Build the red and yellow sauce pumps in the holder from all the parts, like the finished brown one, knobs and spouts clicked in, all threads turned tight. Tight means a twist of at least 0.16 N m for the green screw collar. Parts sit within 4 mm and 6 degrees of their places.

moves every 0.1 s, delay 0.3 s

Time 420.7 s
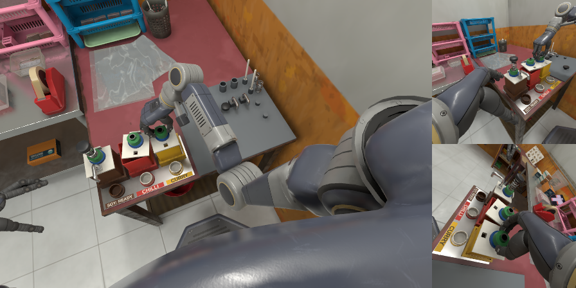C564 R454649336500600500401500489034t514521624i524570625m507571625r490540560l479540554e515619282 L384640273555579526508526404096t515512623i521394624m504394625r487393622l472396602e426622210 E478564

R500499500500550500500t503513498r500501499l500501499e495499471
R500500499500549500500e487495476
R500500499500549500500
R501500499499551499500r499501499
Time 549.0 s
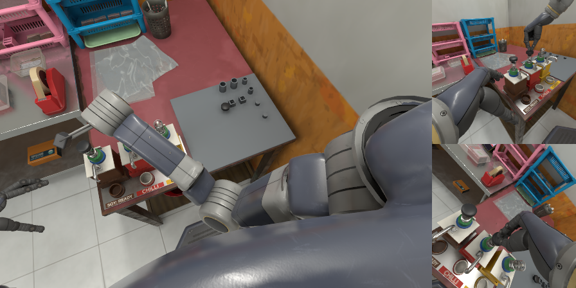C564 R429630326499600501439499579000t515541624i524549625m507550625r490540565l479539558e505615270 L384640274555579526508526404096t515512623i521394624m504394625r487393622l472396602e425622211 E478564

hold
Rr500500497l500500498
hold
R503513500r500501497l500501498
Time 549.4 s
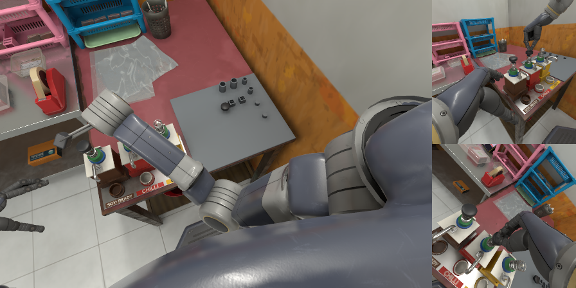C564 R428630326498600501439498579000t515542624i524549625m506549625r490540561l479539555e504615270 L384640274555579526508526404096t515512623i521394624m504394625r487393622l472396602e425622211 E478564

R504510500
R504507500
R503503500r499501499l500501499
R503500500
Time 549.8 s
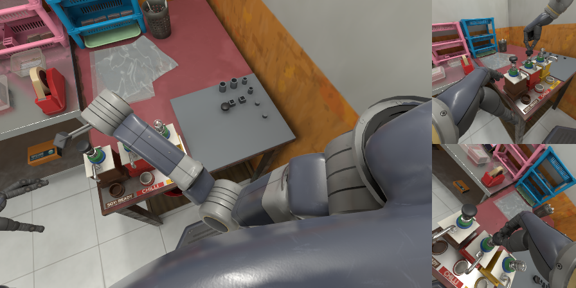C564 R428630326499600501439499579000t514542624i523550625m506549625r490540558l479540553e505615270 L384640274555579526508526404096t515512623i521394624m504394625r487393622l472396602e425622211 E478564

R503495499l500501499
R502490499r500501499l500501499
hold
R502497499r500502499
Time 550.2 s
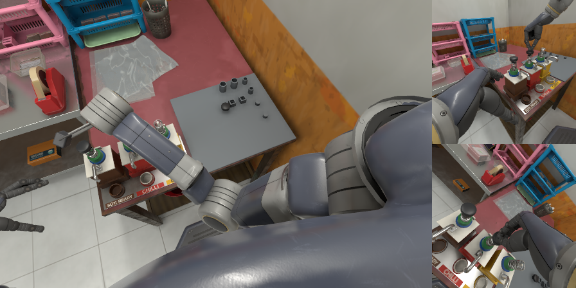C564 R430629326500600500439500579000t515542624i523550625m506549625r490541557l478541552e505615269 L384640274555579526508526404096t515512623i521394624m504394625r487393622l472396602e426622211 E478564

hold
R501499499
hold
hold
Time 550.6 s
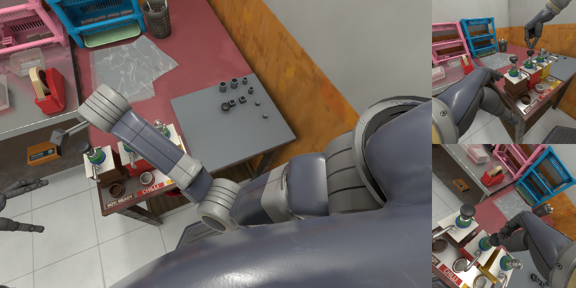C564 R430627326500600500439500579000t515542624i523550625m506549625r490543556l478542551e504615270 L384640273555579526508526404096t515512623i521394624m504394625r487393622l472396602e426622211 E478564

Rt501503500i500499500m500499500
R500499499r500499501l501499501
Rt501502499m500499499r500499503l501499502
Rm500499499r500499503l501499503
Rr500499504l500499503
Rt500504499
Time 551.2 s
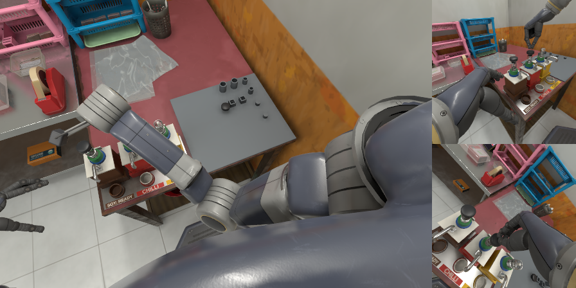C564 R429627326500600500439500579000t515542624i524550626m506550626r490543556l478541551e504614270 L384640273555579526508526404096t515512623i521394624m504394625r487393622l472396602e426622211 E478564

R504496501t500501500i500501500m500502500
R507490503t500487502i503515503m501515502r500500502l500500502
R514488508t500473501i501529501m501530502r500498503
R522492514t500469500i501529500m500531500r500498504
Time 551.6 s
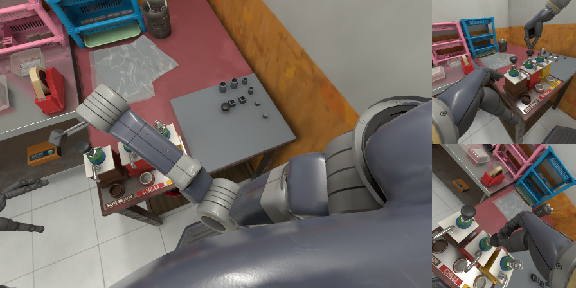C564 R429627326500600500439500579000t515541624i524550625m506550625r490541561l478540555e504614270 L384640273555579526508526404096t515512623i521394624m504394625r487393622l472396602e426622211 E478564

R530499520i499520498l500500502
R536504525i498510498r500500502
R540508527
R541510528t500499500r500501501l501500501
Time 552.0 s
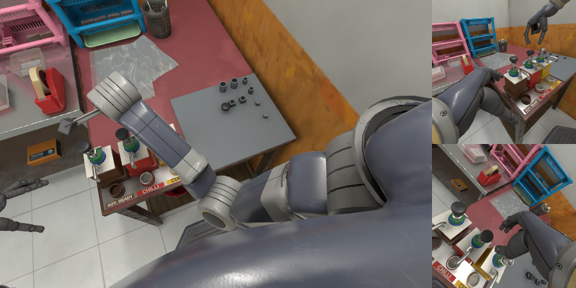C564 R436623331500600500439500579048t515515625i525578627m507579626r490539564l478540556e505615271 L384640273555579526508526404096t515512623i521394624m504394625r487393622l472396602e426622211 E478564

R540514527i500501500
R538519525
R537523525l500499501e515507500
R537524525
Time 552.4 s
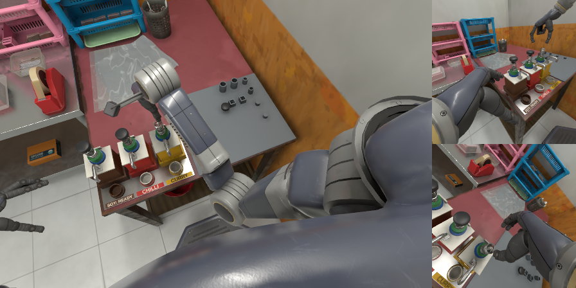C564 R453627343500600500439500579060t515509624i523584625m506584625r490540566l478540558e511618274 L384640273555579526508526404096t515512623i521394624m504394625r487393622l472396602e426622210 E478564

R536525524
R536526524
R536526524
R536525525
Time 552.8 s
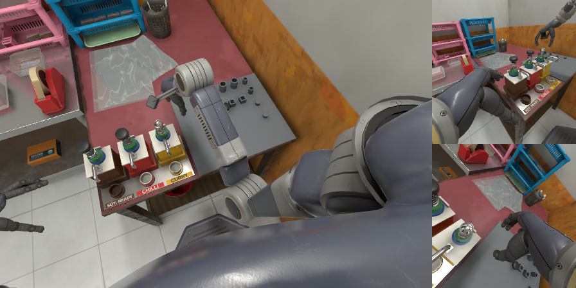C564 R470638355500600500439500579060t515509624i524584625m506584625r490540566l478539559e519621275 L384640273555579526508526404096t515512623i521394624m504394625r487393622l472396602e426622210 E478564

R536525524
R536525524
R536525524
R536525524
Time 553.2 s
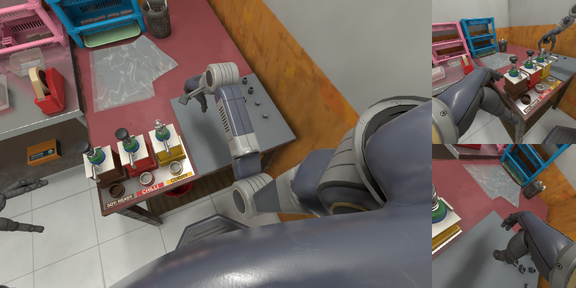C564 R487651367500600499439501579060t515509624i524584625m506584625r490540566l478539559e524623277 L384640273555579526508526404096t515512623i521394624m504394625r487393622l472396602e425622210 E478564

R535525523
R532524522e498495516
R525523516e498495514
R515521509
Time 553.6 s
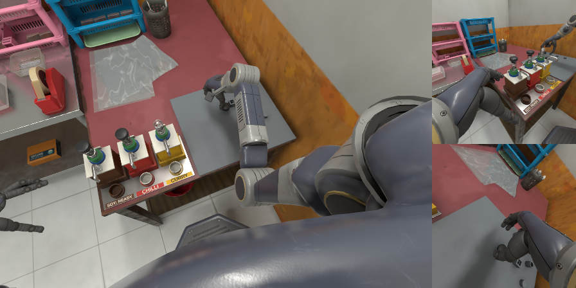C564 R503663378500600499439501579060t515509624i524584625m506584625r490540566l478539559e525622284 L384640273555579526508526404096t515512623i521394624m504394625r487393622l472396602e425622210 E478564

R507515504
R503506501
R501501500
hold
